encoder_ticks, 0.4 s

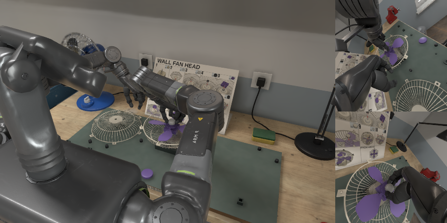R joints 97 -4 -97 63 68 -109 124, 543 2 149, 1 0 -100, 47 -88 0, 22, tips 15 28 124, 24 64 125, 6 65 125, -10 43 56, -22 42 51. L joints 97 36 -95 63 129 -76 -67, 551 173 170, 0 -1 -100, 2 100 -1, 11, tips 15 -28 124, 15 -66 126, 6 -44 74, -10 -40 66, -22 -39 59. Torso joints 345. Base. Camera -187 -304 714, 76 34 -55, 40 -92 -1
3150,2007,949,2765,2826,811,3459,22,15,28,124,24,64,125,6,65,125,-10,43,56,-22,42,51,3155,2455,968,2770,3520,1188,1282,11,15,-28,124,15,-66,126,6,-44,74,-10,-40,66,-22,-39,59,345,0,0,2048

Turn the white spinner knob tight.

3163,2082,937,2905,2785,913,3322,27,15,24,124,24,67,125,6,68,125,-10,42,56,-22,42,51,3152,2456,967,2774,3519,1192,1283,11,15,-28,124,15,-65,126,6,-44,74,-10,-40,65,-21,-39,59,348,0,0,2048
